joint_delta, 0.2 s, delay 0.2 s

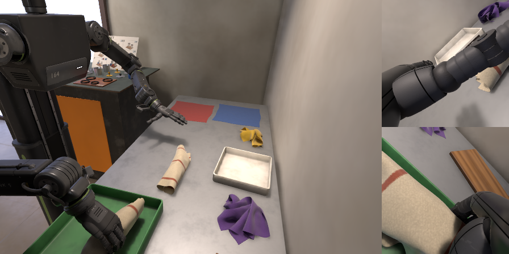R joints 3 43 -7 99 37 -66 12, 472 -363 877, -14 0 -99, 99 1 -14, 56, tips 14 9 104, 17 79 107, 3 76 105, -10 74 102, -23 75 91. L joints 7 59 -51 120 -14 -44 74, 435 212 883, 31 -6 -95, -94 16 -31, 81, tips 102 -1 26, 23 -121 81, 4 -129 85, -14 -120 84, -32 -103 72. Torso joints 830. Base. Camera 755 -643 1383, -22 85 -48, 97 26 3

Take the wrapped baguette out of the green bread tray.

R513551490575528449562485t500516498i500497501m501491499r500499500l500499500 L458587538502491569560500t500500500i500500500m500501500r500500500l500500500 T499 B500500500
